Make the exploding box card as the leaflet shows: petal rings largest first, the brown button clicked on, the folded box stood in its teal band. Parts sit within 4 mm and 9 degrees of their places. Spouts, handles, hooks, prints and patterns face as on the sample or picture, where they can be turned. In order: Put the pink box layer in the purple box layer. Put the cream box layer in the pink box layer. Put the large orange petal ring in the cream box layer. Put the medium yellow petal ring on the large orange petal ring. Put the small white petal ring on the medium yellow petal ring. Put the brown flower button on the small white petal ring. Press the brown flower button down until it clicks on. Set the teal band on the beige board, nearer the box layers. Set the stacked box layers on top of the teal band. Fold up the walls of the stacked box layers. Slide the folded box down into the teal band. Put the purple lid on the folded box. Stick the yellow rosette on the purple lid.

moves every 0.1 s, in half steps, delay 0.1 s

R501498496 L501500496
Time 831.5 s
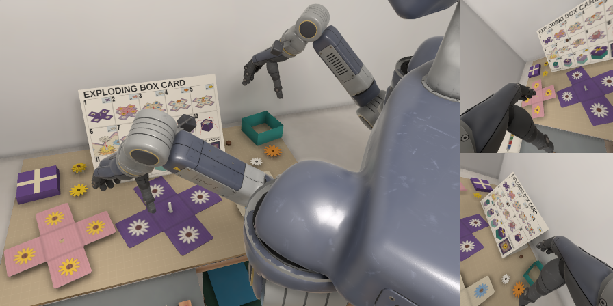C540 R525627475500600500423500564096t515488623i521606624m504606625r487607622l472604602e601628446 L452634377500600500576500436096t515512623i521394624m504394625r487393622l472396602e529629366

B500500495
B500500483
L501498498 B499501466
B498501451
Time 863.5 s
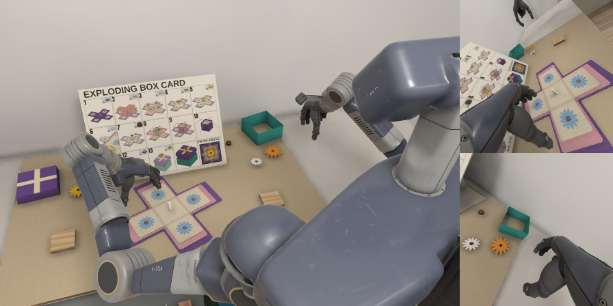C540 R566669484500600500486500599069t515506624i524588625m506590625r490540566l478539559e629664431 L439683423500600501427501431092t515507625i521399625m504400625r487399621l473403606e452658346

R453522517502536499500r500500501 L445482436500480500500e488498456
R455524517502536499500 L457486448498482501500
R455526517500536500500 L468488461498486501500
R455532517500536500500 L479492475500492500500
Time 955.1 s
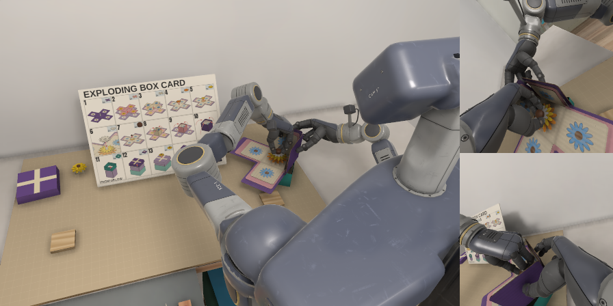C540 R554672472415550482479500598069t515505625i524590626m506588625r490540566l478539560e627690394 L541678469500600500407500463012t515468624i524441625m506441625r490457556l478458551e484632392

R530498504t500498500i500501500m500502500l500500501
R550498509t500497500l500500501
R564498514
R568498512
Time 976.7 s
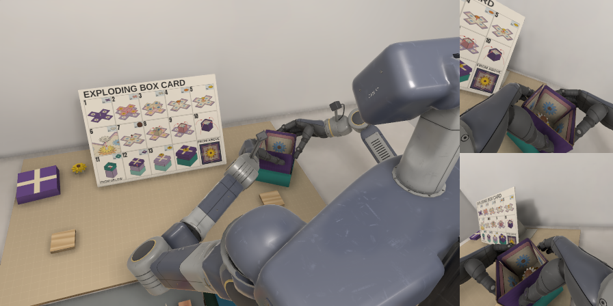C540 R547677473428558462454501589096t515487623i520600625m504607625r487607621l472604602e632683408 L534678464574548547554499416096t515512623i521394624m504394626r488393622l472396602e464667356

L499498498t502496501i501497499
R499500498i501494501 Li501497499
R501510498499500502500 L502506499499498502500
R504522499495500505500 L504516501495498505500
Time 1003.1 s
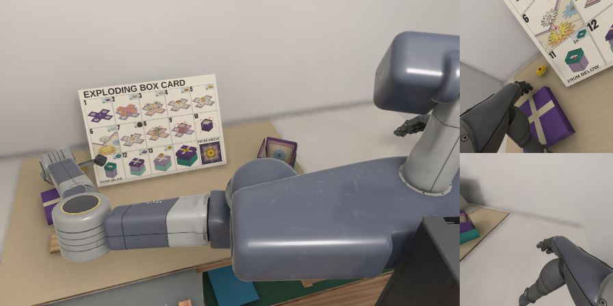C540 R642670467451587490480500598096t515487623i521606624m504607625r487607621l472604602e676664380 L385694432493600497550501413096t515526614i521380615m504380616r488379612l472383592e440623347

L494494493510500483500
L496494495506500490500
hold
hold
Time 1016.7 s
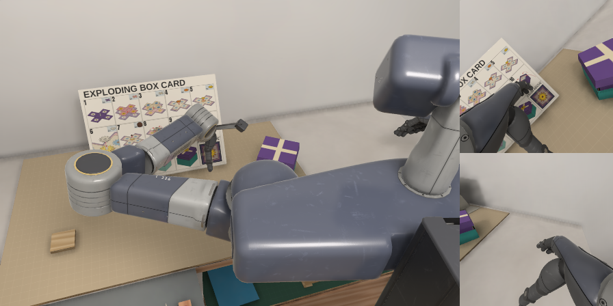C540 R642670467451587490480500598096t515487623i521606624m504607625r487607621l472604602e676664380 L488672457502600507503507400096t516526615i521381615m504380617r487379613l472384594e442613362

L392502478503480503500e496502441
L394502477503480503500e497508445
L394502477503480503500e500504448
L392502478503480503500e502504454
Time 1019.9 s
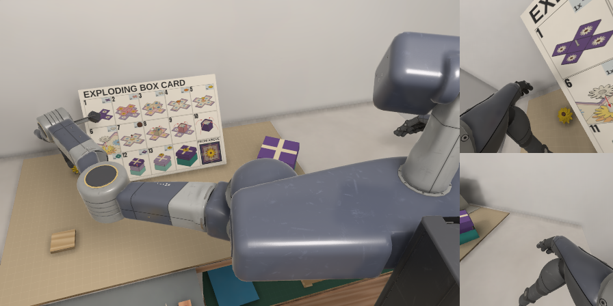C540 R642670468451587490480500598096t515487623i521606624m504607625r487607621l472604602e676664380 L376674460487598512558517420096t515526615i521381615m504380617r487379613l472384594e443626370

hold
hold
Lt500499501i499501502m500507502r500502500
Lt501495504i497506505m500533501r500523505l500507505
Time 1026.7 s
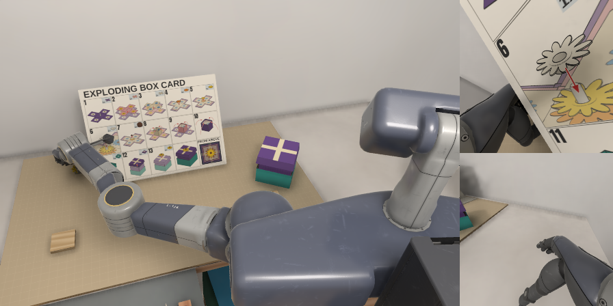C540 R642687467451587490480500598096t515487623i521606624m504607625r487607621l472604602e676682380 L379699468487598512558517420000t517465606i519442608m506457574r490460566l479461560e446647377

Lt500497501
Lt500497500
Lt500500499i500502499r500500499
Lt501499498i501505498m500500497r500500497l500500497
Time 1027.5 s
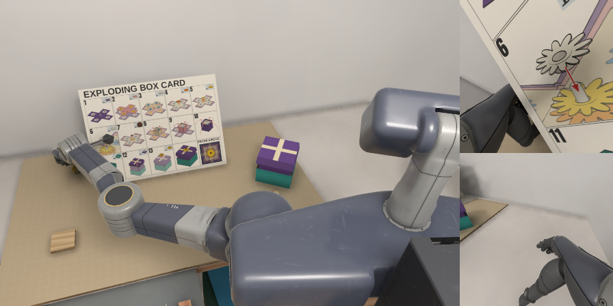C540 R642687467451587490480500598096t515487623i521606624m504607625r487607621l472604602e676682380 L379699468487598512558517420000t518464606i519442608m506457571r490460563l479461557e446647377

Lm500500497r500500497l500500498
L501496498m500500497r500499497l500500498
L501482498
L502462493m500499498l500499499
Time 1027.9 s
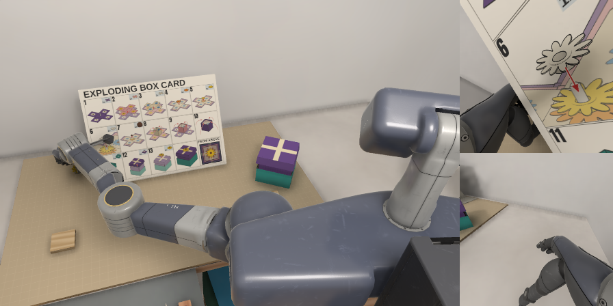C540 R642687467451587490480500598096t515487623i521606624m504607625r487607621l472604602e676682380 L379699468487598512558517420000t518464606i519442608m506457567r490459559l479460554e446647377

L510450470i500503499m500499498r499499499l500499499e481468455
L518448443t500499499i500502499m500499500r499499500l500499500e473458418
L528448420m500500501r500500501l500500501
L541450414499502498500m500501502
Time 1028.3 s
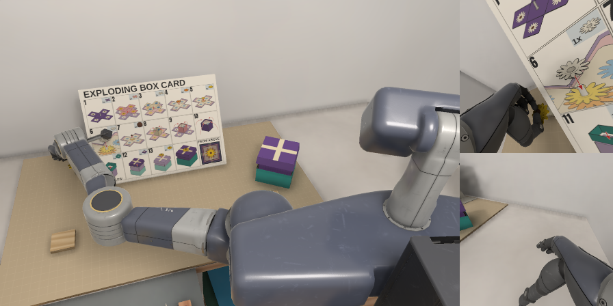C540 R642687467451587489480500598096t515487623i521606624m504607625r487607621l472604602e676682380 L381689459487598512558518420000t517464606i519442608m506455565r490458558l478459553e442641367

L563454429498508499500t500497499r500500501
L586464449498516499500i500503499
L602474478497520497500m500499500e505474445
L609480503497524497500t501496498i501504498m500499499r500499499l500500499e505478472
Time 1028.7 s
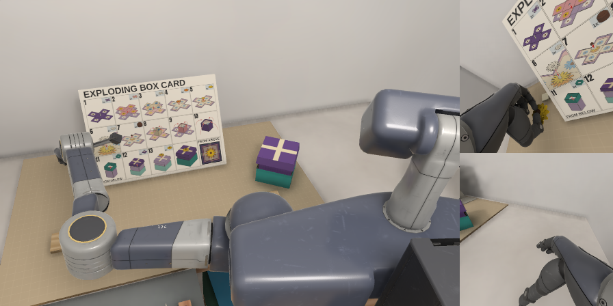C540 R642687467451587490480500598096t515487623i521606624m504607625r487607621l472604602e676682380 L396680446488599512551516416000t517464606i518442608m506457567r490459559l478459554e441633345

L610486515497526497500i501504498m500499498e503482489
L611488517497526497500r500499498e503486495
L611490517497526497500l501499499e502486506
L611490517497526497500t500497499i500503498l501500500e500490508
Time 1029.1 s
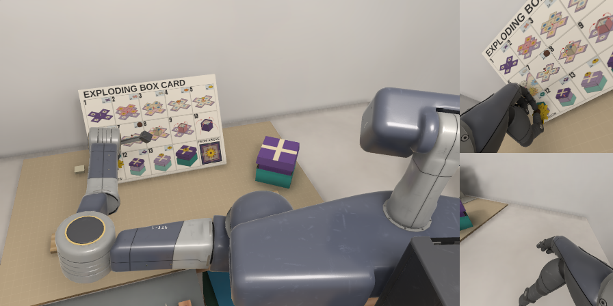C540 R642687468451587489480500598096t515487623i521606624m504607625r487607621l472604602e676682380 L420678449492599511535514407000t518464606i519443608m506455565r490458558l478459553e442629340

L611488517497524497500t500498499m500500501r500501501e500490515
L608490516497524497500m500501502r500501502l500501502e500490521
L609490518497526497500i500502499e500490529
L608490516498526499500m500500502e501488533
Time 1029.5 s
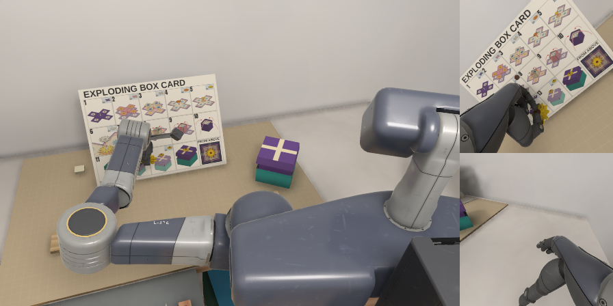C540 R642687467451587490480500598096t515487623i521606624m504607625r487607621l472604602e676682380 L444675453496599510517511402000t517464606i518443608m506456566r490458559l479460554e442626343

L610490515498526499500e502486539
L610488515496524499500e502486545
R499498498 L609488518496524499500
L609490518498526499500e499518558
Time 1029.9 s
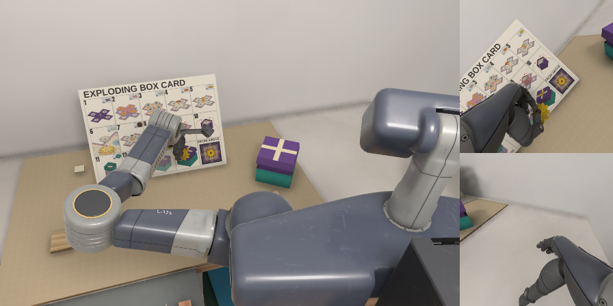C540 R642687467451587490480500598096t515487623i521606624m504607625r487607621l472604602e676682380 L468673456497600508498508400000t517464606i518443608m506456568r490458560l478460554e442623351

L608490516497526497500
L608490516495524497500
L608490516496524499500e513514577
L608490516498526501500e518518580
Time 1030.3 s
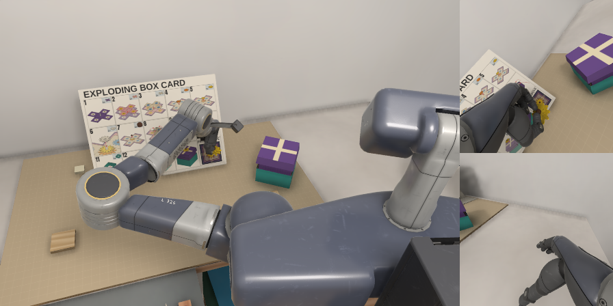C540 R642687467451587490480500598096t515487623i521606624m504607625r487607621l472604602e676682380 L489672460500600506482505402000t517464606i518443608m506456568r490458560l478460554e443625364

L609490518498526501500e524510580
L609488518498524499500e532520587
L610488515496524499500e541520590
L608492516496524501500e548504584
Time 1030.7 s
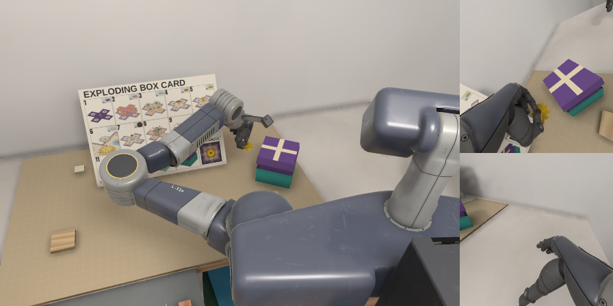C540 R642687467451587490480500598096t515487623i521606624m504607625r487607621l472604602e676682380 L517669464501600503461503408000t517464606i518443608m506456568r490458560l478460554e448628382

L602494516498524501500e552494575
L593496514498522501500
L569508508498516501500
L540520503500508500500
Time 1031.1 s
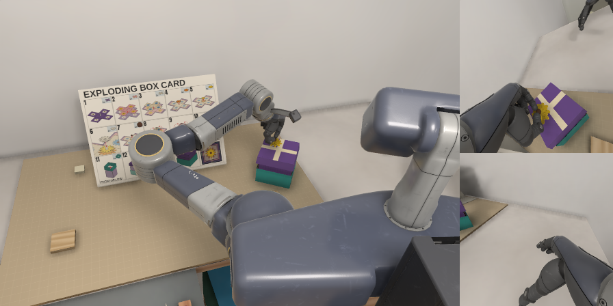C540 R642687467451587490480500598096t515487623i521606624m504607625r487607621l472604602e676682380 L538669467500600500446500416000t517464606i518443608m506456568r490458560l478460554e459628398

L516518500
L504510499
L498504499500502500500
hold
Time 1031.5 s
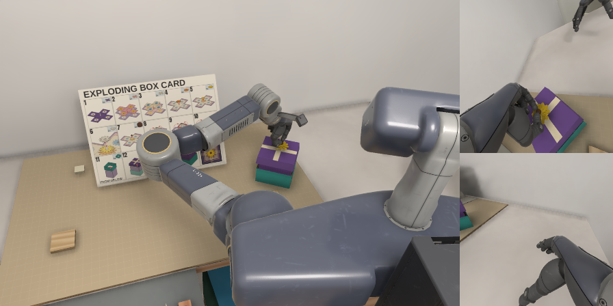C540 R642687467451587490480500598096t515487623i521606624m504607625r487607621l472604602e676682380 L542672468500600500444500417000t517464606i518443608m506456568r490458560l478460554e463630402

L499500498
hold
hold
hold
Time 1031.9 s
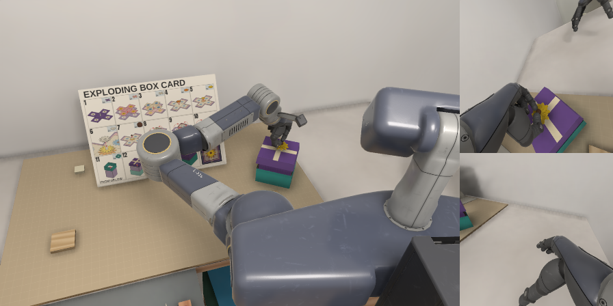C540 R642687467451587490480500598096t515487623i521606624m504607625r487607621l472604602e676682380 L542672468499600500444499417000t517464606i518443608m506456568r490458560l478460554e463631402

hold
hold
L495500497
hold
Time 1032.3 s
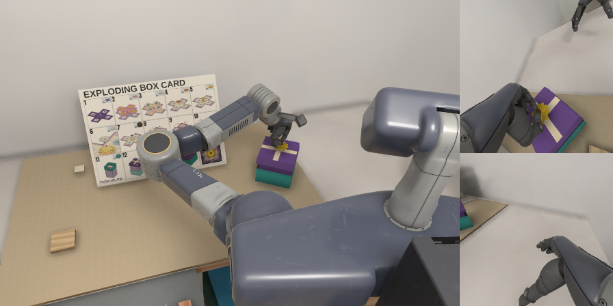C540 R642687467451587490480500598096t515487623i521606624m504607625r487607621l472604602e676682380 L542672468499600500444499417000t517464606i518443608m506456568r490458560l478460554e463631402

hold
hold
hold
hold
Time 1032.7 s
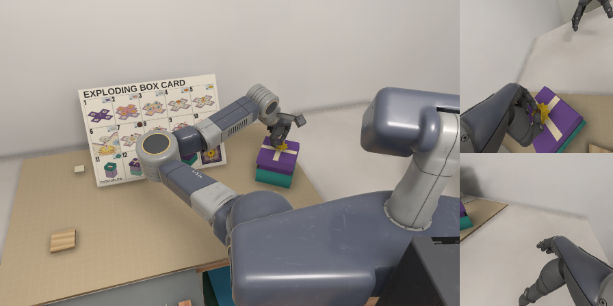C540 R642687467451587490480500598096t515487623i521606624m504607625r487607621l472604602e676682380 L541673468500600500444500417000t517464606i518443608m506456568r490458560l478460554e462631402

hold
hold
hold
L498506499500498500500
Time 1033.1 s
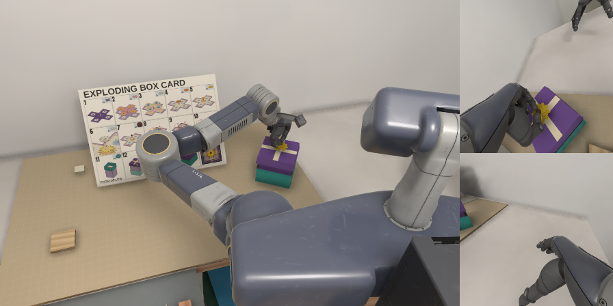C540 R642687467451587490480500598096t515487623i521606624m504607625r487607621l472604602e676682380 L541673468500600500444499417000t517464606i518443608m506456568r490458560l478460554e462631402

L498514499
L498516499
L498514499r500500501e498504499
Lt500499500i500501500r500500501
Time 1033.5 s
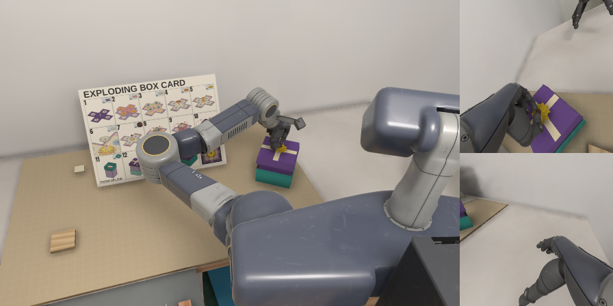C540 R642687467451587490480500598096t515487623i521606624m504607625r487607621l472604602e676682380 L541675468500600500444499417000t517464606i518443608m506456568r490458560l478460554e462632402

Lt500501500i500499500r500500499
Lt500502500i500498500r500500499
Lt500504501i499496500
Lt500505501i499495500
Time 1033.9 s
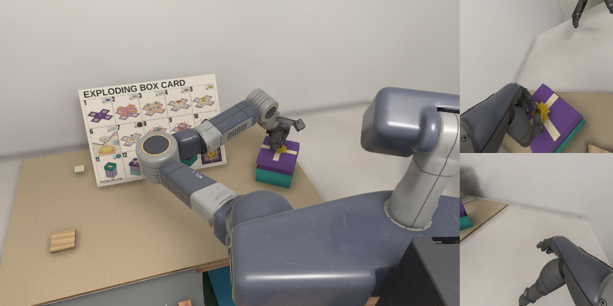C540 R642687467451587490480500598096t515487623i521606624m504607625r487607621l472604602e676682380 L541676468500600500444499417001t517465606i518442608m506456568r490458560l478460554e462632402

Lt500505500i499493500m500500502r500500502l500500502
Li499495500m500501504l500500503
Li500498500m500501505
Lm500500504r500500502
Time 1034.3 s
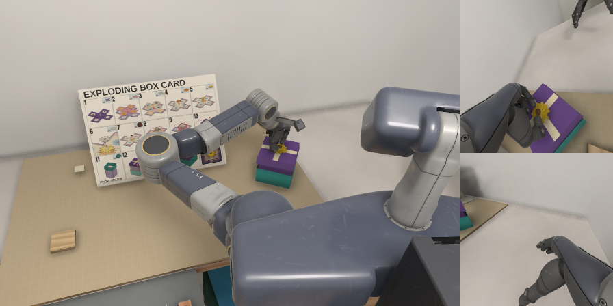C540 R642687467451587490480500598096t515487623i521606624m504607625r487607621l472604602e676682380 L541676468500600500444499417010t517471606i517435607m506456571r490458561l478460556e462632402

L499500498l500500502
L499504498r500500502
L499506498m500500501r500500502
L499508496
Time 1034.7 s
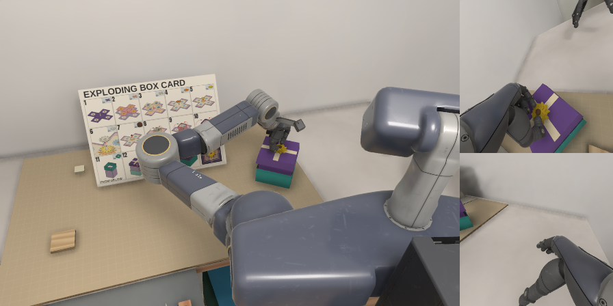C540 R642687467451587490480500598096t515487623i521606624m504607625r487607621l472604602e676682380 L541676468500600500444500417010t517471606i518435607m506456574r490458564l478460559e462632402

L499512496r500501501l501501501
Li499500502r500501501
Lr500501501
hold
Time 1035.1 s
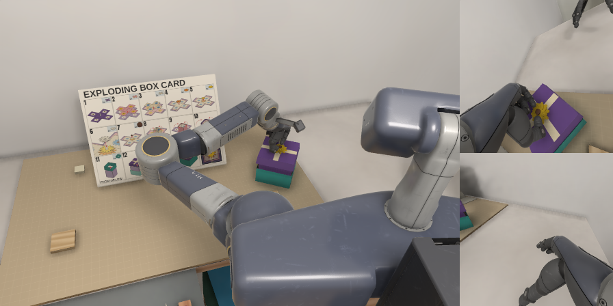C540 R642687467451587490480500598096t515487623i521606624m504607625r487607621l472604602e676682380 L541676468500600500444500417010t517471606i518435606m506456574r490459565l479461560e462632402

Lt500500501r500500501
L497508497t500503501i499497502
L497494497i499496502
L499478496i499496503
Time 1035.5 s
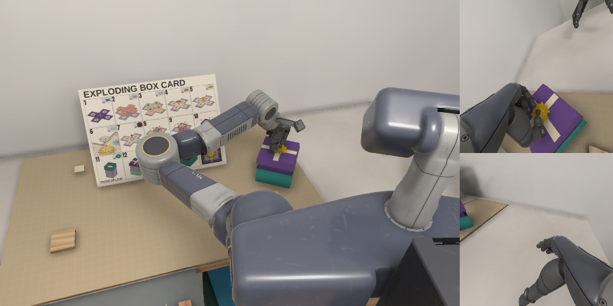C540 R642687467451587490480500598096t515487623i521606624m504607625r487607621l472604602e676682380 L541676468500600500444500417011t517472606i518435607m506456574r490460566l479461560e462632402

L499456498
L499442496i500500499e504470499
L499444496i500501498e506472500
L499452498e504478499
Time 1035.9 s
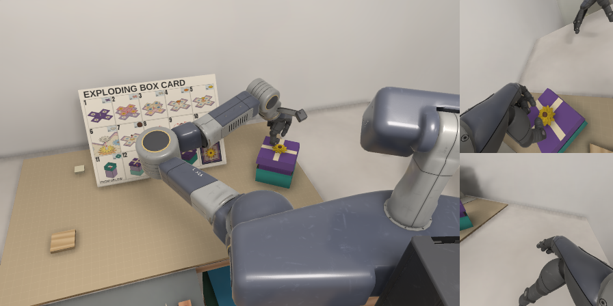C540 R642687467451587490480500598096t515487623i521606624m504607625r487607621l472604602e676682380 L541667468500600500444500417014t517474607i517432609m506456574r490460566l479461560e463628402

L499470498t500499500e504486501
L499484498
L498492499
hold
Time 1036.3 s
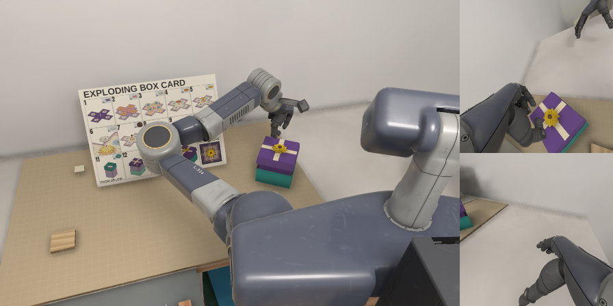C540 R642687467451587490480500598096t515487623i521606624m504607625r487607621l472604602e676682380 L541661468499600500444499417014t517473607i517433608m506456574r490460566l479461560e463625402

hold
hold
hold
L499502498t499509500i499492500
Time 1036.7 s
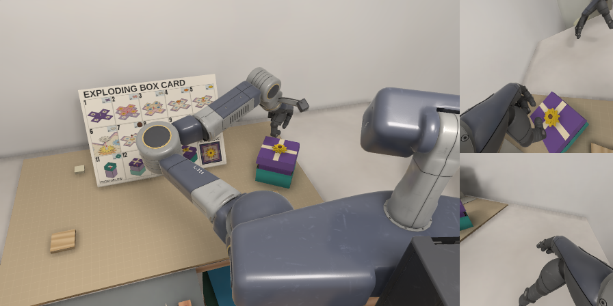C540 R642687467451587490480500598096t515487623i521606624m504607625r487607621l472604602e676682380 L541661468499600500444499417013t517473607i517433608m506456574r490460566l479461560e463625402

L499506496t497514506i498483508
L501510496t498517514i498479518
L501512496t501516516i499485515
L501516496501500498500t501510510
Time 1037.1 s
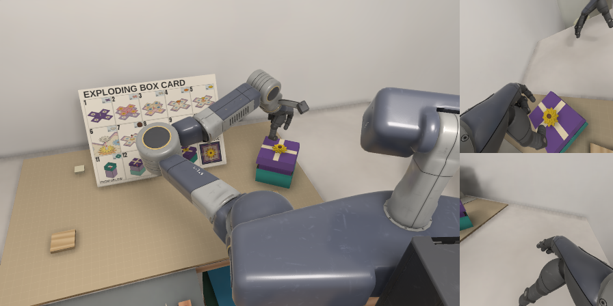C540 R642687467451587490480500598096t515487623i521606624m504607625r487607621l472604602e676682380 L541662468499600500444499417035t515486614i515415619m506456574r490460566l479461560e463625402

L499518496t501505504
L499518496t500502501
L501514496t499501500
L501512498
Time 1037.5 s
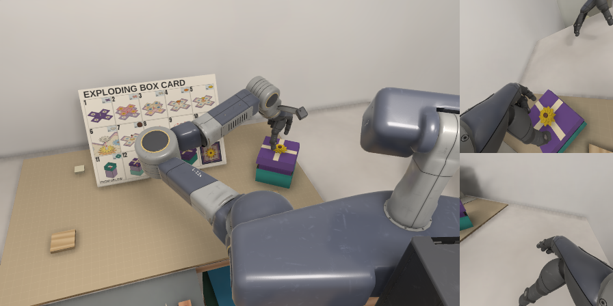C540 R642687467451587490480500598096t515487623i521606624m504607625r487607621l472604602e676682380 L541667467501600500444500417049t517497625i515409625m506456574r490460566l479461560e462628401

L499510498t499500500
L499508496
L499506496
L499508498e500498500
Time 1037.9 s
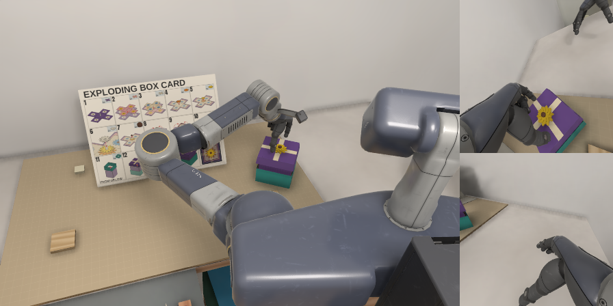C540 R642687467451587490480500598096t515487623i521606624m504607625r487607621l472604602e676682380 L541669467501600500444500417049t515497624i515409625m506456574r490460566l479461560e462629401

L499512498
L499514498
L499518498
L499516498
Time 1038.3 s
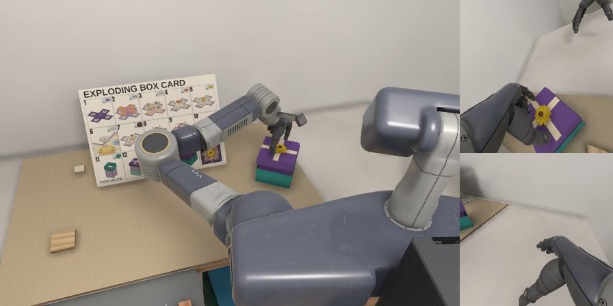C540 R642687467451587490480500598096t515487623i521606624m504607625r487607621l472604602e676682380 L542672467501600500444500417049t515497624i515409625m506456574r490460566l479461560e462630401

L499514496
hold
L498504494
L498504494
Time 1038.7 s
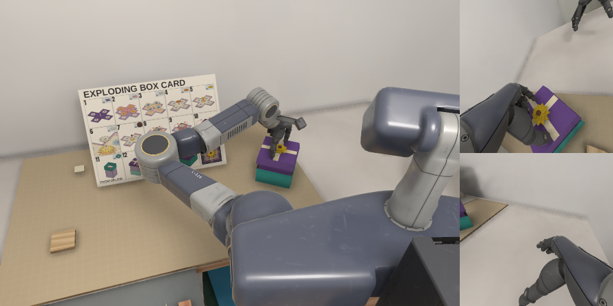C540 R642687467451587490480500598096t515487623i521606624m504607625r487607621l472604602e676682380 L542674467501600500444500417049t515497624i515409625m506456574r490460566l479461560e462631401

L498504494
hold
hold
L499490496
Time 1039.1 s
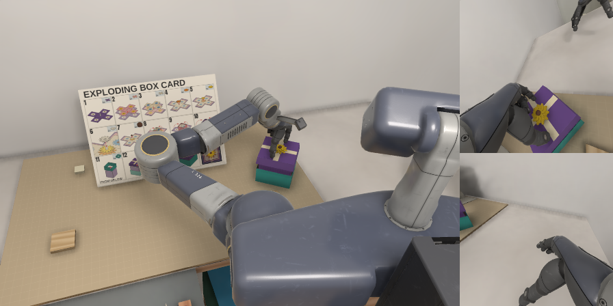C540 R642687467451587490480500598096t515487623i521606624m504607625r487607621l472604602e676682380 L542674467500600500444500417049t515496624i515409625m506456574r490460566l479461560e462631401

L499474496t501506500i501497500
L498454501t500506500i500495500
L497444503e506472500
L497446505e509470502
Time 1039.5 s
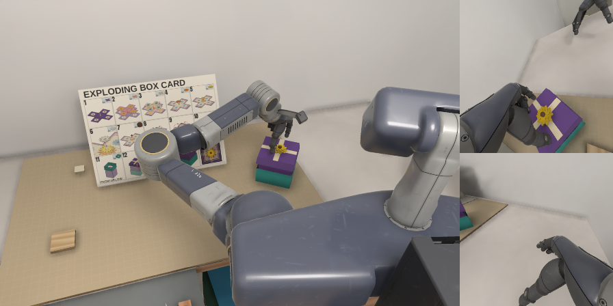C540 R642687468451587489480500598096t515487623i521606624m504607625r487607621l472604602e676682380 L541667467501600500444500417056t515502624i515405625m506456574r490460566l479461560e462629401

L497458503
L496472501
L498486501
hold
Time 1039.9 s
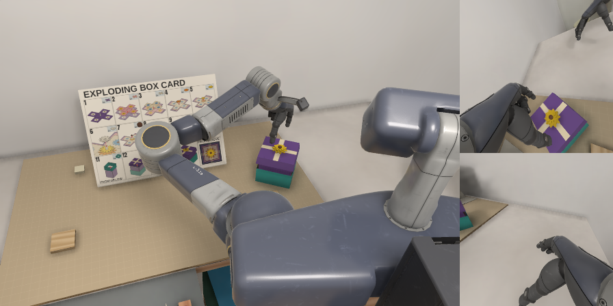C540 R642687467451587490480500598096t515487623i521606624m504607625r487607621l472604602e676682380 L541660468501600500444500417057t515503624i515404625m506456574r490460566l479461560e463624401

L499498498
hold
hold
hold
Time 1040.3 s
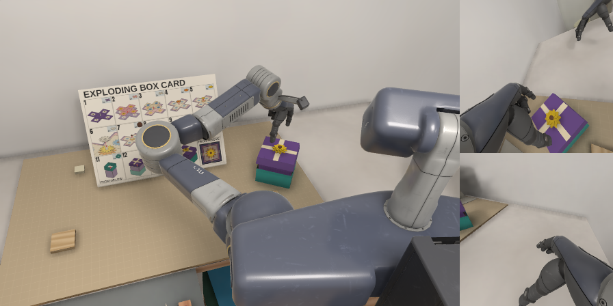C540 R642687467451587490480500598096t515487623i521606624m504607625r487607621l472604602e676682380 L541659468501600500444500417057t515503624i515404625m506456574r490460566l479461560e463624402

L498498499
hold
hold
hold
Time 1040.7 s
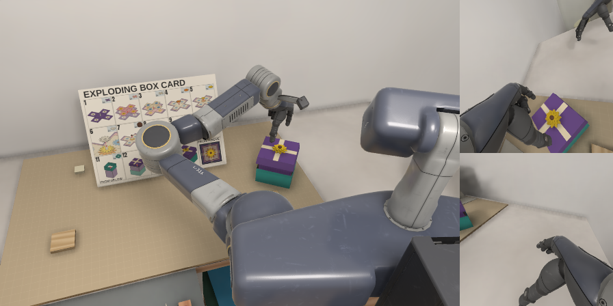C540 R642687467451587490480500598096t515487623i521606624m504607625r487607621l472604602e676682380 L541659468501600500444500417057t515503624i515404625m506456574r490460566l479461560e463624401

hold
hold
hold
hold
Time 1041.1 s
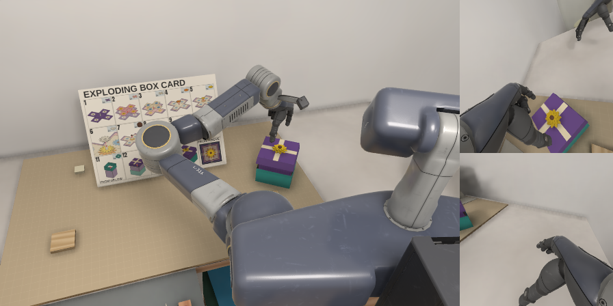C540 R642687467451587490480500598096t515487623i521606624m504607625r487607621l472604602e676682380 L541659468501600500444500417057t515503624i515404625m506456574r490460566l479461560e463624401

hold
hold
hold
hold
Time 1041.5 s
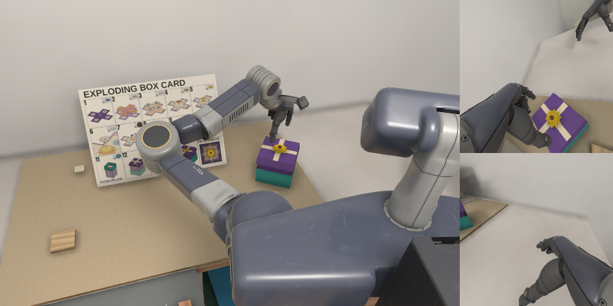C540 R642687467451587490480500598096t515487623i521606624m504607625r487607621l472604602e676682380 L541659468501600500444500417057t515503624i515404625m506456574r490460566l479461560e463624401

done
